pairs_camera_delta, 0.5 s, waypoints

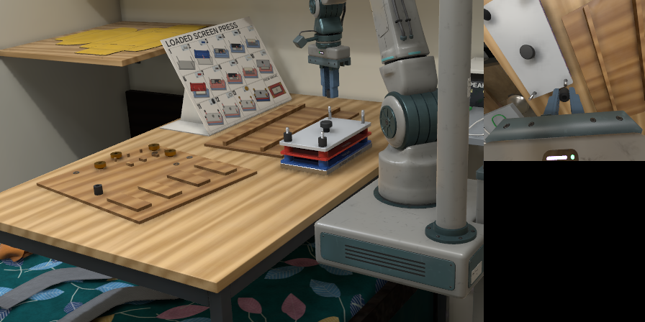R 227 -177 1934, 8 94 32, -58 -22 78, 18. Base. Camera 1461, -7 -94 -33

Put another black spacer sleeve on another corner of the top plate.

position x=-1 y=+25 z=+10 grip=-18 | base forward=+0 left=+0 turn_left=+0.0
